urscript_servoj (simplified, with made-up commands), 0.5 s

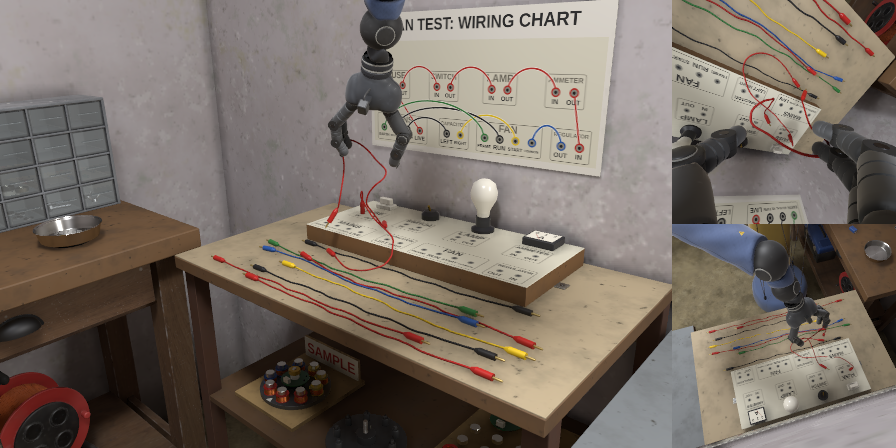R joints 88 45 -98 91 -57 0 31, 902 -223 247, 24 31 -92, -29 93 24, 86, tips 0 -61 177, 15 46 176, -15 49 178. Torso joints 913. Base. Camera -94 -909 496, 75 58 -32, 60 -80 -4
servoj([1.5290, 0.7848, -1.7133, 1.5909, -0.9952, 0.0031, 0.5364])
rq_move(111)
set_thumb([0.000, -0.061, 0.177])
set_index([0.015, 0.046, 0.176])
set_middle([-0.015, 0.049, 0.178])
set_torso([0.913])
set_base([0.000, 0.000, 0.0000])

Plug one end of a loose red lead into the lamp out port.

servoj([1.5937, 0.8213, -1.8281, 1.4179, -0.9963, 0.1277, -0.0786])
rq_move(149)
set_thumb([0.000, -0.044, 0.171])
set_index([0.015, 0.041, 0.169])
set_middle([-0.015, 0.043, 0.172])
set_torso([0.916])
set_base([0.000, 0.000, -0.0008])
